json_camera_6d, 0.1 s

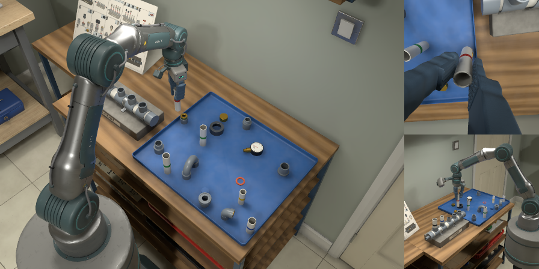R -96 -154 1449, -1 63 77, -43 -70 57, 20. Base. Camera 1209, 1 -63 -78
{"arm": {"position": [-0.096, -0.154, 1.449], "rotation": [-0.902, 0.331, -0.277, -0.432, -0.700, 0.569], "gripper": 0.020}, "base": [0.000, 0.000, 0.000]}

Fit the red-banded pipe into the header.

{"arm": {"position": [-0.152, -0.180, 1.449], "rotation": [-0.930, 0.281, -0.237, -0.368, -0.721, 0.588], "gripper": 0.000}, "base": [0.000, 0.000, 0.000]}
